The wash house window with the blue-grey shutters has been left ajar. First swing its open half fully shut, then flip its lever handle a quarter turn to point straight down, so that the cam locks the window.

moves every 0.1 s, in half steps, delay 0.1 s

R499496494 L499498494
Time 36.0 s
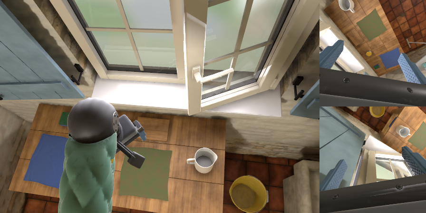C565 R617641336500600500420500440110e706624252 L459654288500600500420500440110e460625163

L506502501504498499500
L517506510512494496500e488514514
L533514522519488493500e469526510
L549522532527484490500e469526506
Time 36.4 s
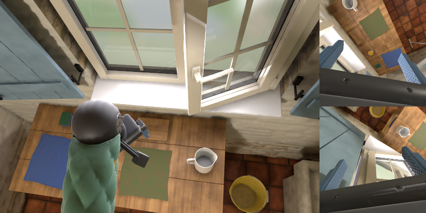C565 R617641336500600500420500440110e706624252 L461655290501600505422504437110e459626162

L560528540531482490500e480516501
R501498494 L568528543533480489500e492508499
L575528544535480489500e498502500
L577530544535480489496e500500502
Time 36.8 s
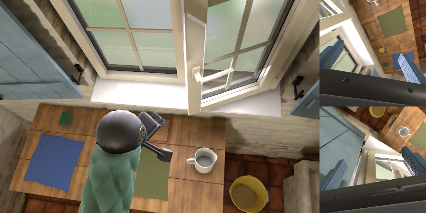C565 R617641336500600500420500440110e706625252 L476663301507595530434526430110e455628159

L577530544535480489500e505498507
L577534546535480489491e512494511
L575534546535480489500e520488515
L575532544533480489489e525484521
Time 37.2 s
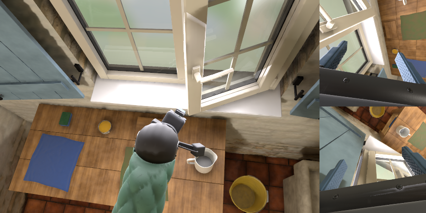C565 R618641336500600500420500440110e706625252 L490669310507587550445545430097e457627158

L577532546535480489500e526486529
L575530544535482489489e523492535
L575530544535482489500e530490542
L575528544533480489490e539486549
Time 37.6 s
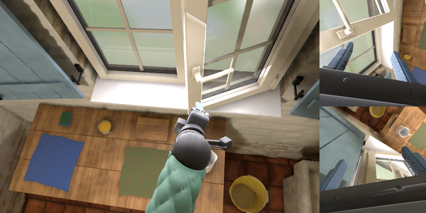C565 R617641336500600500420500440110e706624252 L506676320505572569459565436075e462623161

L566524539531482492500e563472548
L553520533527484492500e594456540
L546516528525486493494e608452538
R501496494 L540514525524488495500e575476544
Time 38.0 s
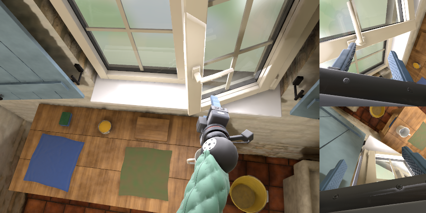C565 R617641336500600500420500440110e706624252 L519682329499556583471579446059e476616167

L537516523522488495500e512512559
L532516526521486493500
L527514533527484490500
L531514536531482490500
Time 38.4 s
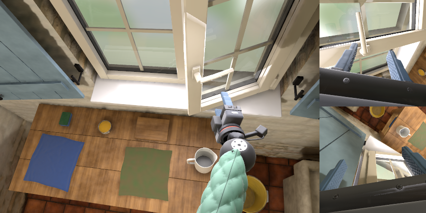C565 R618641335500600500420500440110e705624252 L528685335493543590479588457059e483615175

L536514540535480489500e472562603
L535508538535480489500e491556600
L533504536535480491500
L525500533535480491500
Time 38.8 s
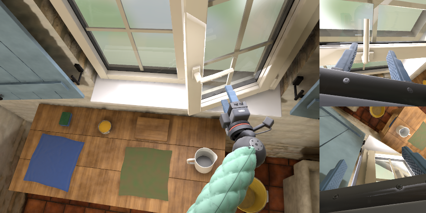C565 R616641336500600500420500440110e705624252 L533688344483521596492597477059e477626192

L513498524529484492500
L498498518525486493500
L489494512520488495500
L489496508514492496500
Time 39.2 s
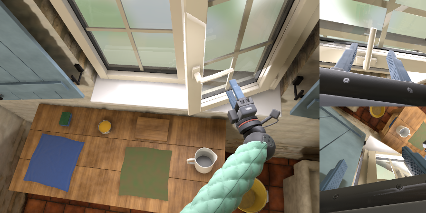C565 R618641336500600500420500440110e706624252 L536688350473504596499600496059e477634205

hold
L500498498
Le512504514
hold
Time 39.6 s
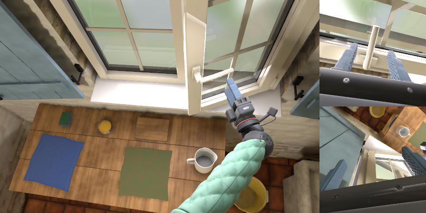C565 R617641336500600500420500440110e705624252 L535688352470500596500600500059e477636208

hold
hold
hold
L493496495
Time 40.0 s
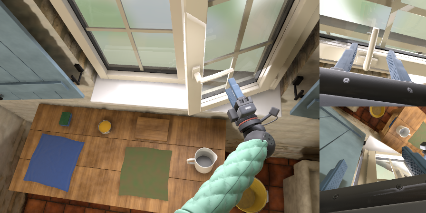C565 R618641336500600500420500440110e706624252 L536688352471500596500600500059e479636208

L493496493
L495494491
hold
hold
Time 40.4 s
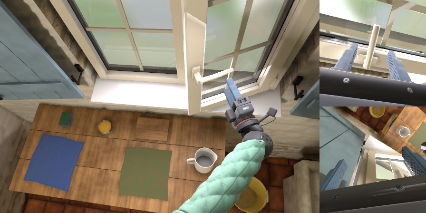C565 R617641336500600500420500440110e705624252 L534688351470500596500600500059e478636208

hold
hold
L494500515
L486500534502500500487
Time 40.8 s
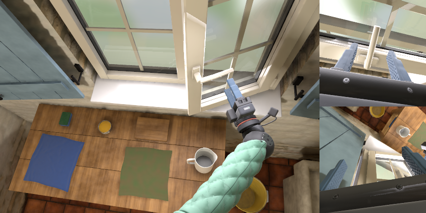C565 R617641336500600500420500440110e705624252 L535688351471500596500600500059e478635208

L483502553e512530547
L482500557500500500467
L485498553
L489496538
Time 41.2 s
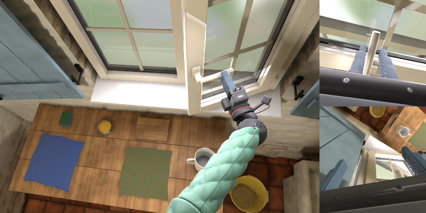C565 R617641336500600500420500440110e705624252 L531689363470500595500600500026e479639213

L494494515
hold
L499496492
L499496494500500500474
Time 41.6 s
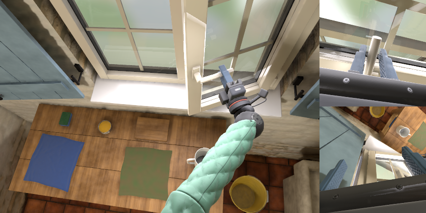C565 R617641336500600500420500440110e706624251 L531689367471500596500600500026e479642216

hold
hold
hold
hold
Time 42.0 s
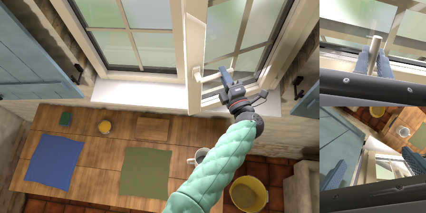C565 R617641335500600500420500440110e705624252 L530688367471500596500600500016e479642216

hold
hold
L493500511500504500500e500516518
L488500528500512500500e489528522
L481498555500522500500e474546528
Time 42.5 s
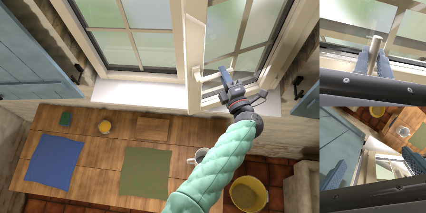C565 R617641335500600500420500440110e705624252 L530688368472500596500600500016e479642216

L479498567502526500500e468558533
L484498559502522500500e476552532
L495500537500514500500e476550530
L503502522498512498500e446590534
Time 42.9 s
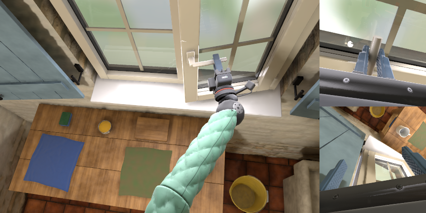C565 R617641336500600500420500440110e705624252 L526688381489499599500600501017e473651221

L500500516500510498500e423632541
L499500520500512498500e428650546
R499494494 L496500529500514500500e454630545
L497500541500518500500e479602541
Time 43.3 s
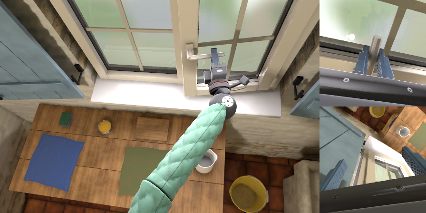C565 R617641335500600500420500440110e706624251 L526688387496500600500600500017e460671226

L497500541500518498500e496568533
R501498496 L498500531500514498500e506544527
L500500514500508498500e507530521
L499500504e507528519
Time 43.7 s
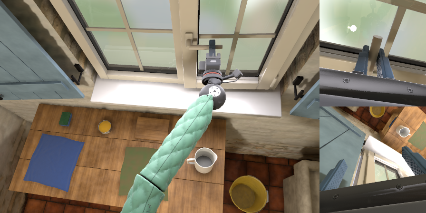C565 R617641336500600500420500440110e706624252 L525688396509500600500600500017e456684231

L498500502500502500500e507532519
L499500504500504500500e509534523
L499500506e509536523
R498498500 L499500506500504500500e509532521
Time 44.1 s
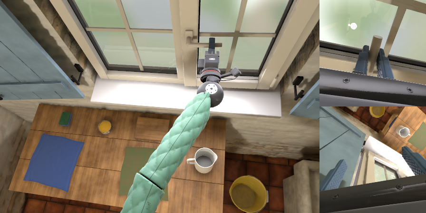C565 R617641335500600500420500440110e706624251 L525688398511500599500600500016e456688232

L499500504e511526521
Le510518517
hold
hold
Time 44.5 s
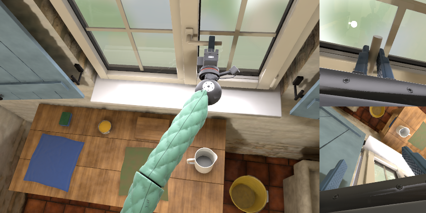C565 R617641336500600500420500440110e706624252 L526688400513500599500600500016e456692234

hold
L498500498500500500500
L498500500500502500500
L499500504e513526520
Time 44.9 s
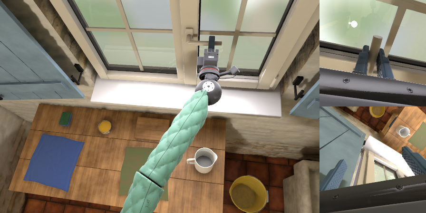C565 R617641336500600500420500440110e706624252 L526688400513500599500600500016e456692234

L499500508500504500500e511532521
L499498496500502500500e512500511
hold
hold
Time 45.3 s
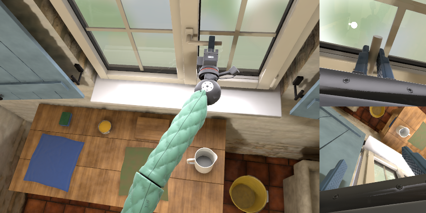C565 R617641336500600500420500440110e705624252 L526688400514500599500600500017e456694234

hold
hold
hold
L500500498500502502500
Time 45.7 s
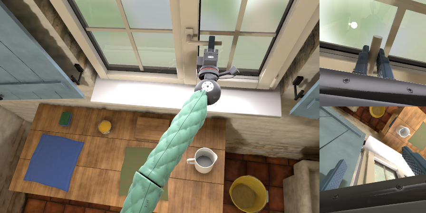C565 R617641336500600500420500440110e706624252 L526688400514500599500600500016e455693234

L499510504501502508500
L499522508503502520500
L495536511504502532500
L491550509504500542500
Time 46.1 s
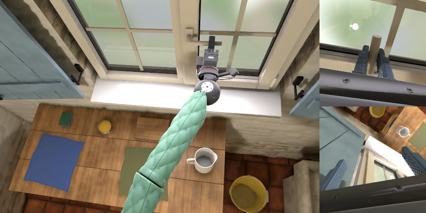C565 R617641335500600500420500440110e706624252 L526689400515499599493600502017e456693234

L487554512504500546500
L484552514502500544500
L480548515502498542500
L478546515502498542500
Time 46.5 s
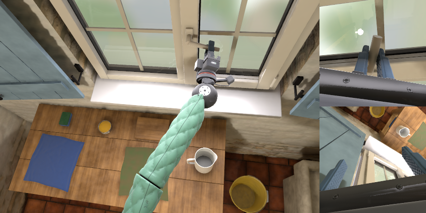C565 R617641335500600500420500440110e705624253 L524696400517498599464593508017e454701235

L474546516504498542500
L470544516504498542500
L466542517502496542500
L464538515501496540500
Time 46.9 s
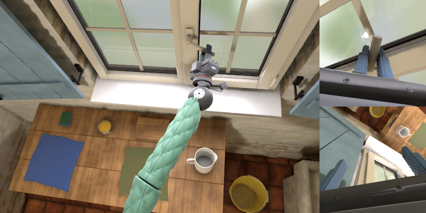C565 R617641335500600500420500440110e704624253 L521701400517498598439578513017e452712236

L460536516502496542500
L458534516504496542500
L454532516504494542500
L452528517504494542500
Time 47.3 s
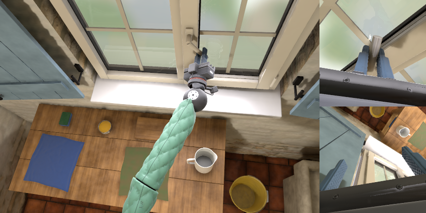C565 R618641335500600500420500440110e704624253 L517705401518498598419556516017e450716235

L450524517504494542500
L448520515503494540500
R498498498 L446516516503494540500
L446514516505494540500
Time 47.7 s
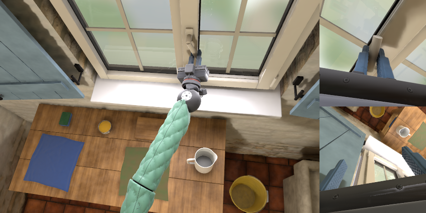C565 R618641335500600500420500440110e704624253 L511708402518499598406529518017e448718234

L448510515505494536500
L452506515504494530500
L457504514503494520500
L461502511502494514500
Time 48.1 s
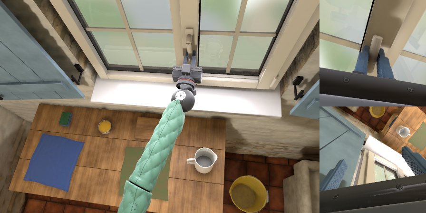C565 R618641335500600500420500440110e704624253 L506709403519500598402504519017e446717232

L463502511501494508500
L463502511501494506500
L463502511
L463500511500492502500
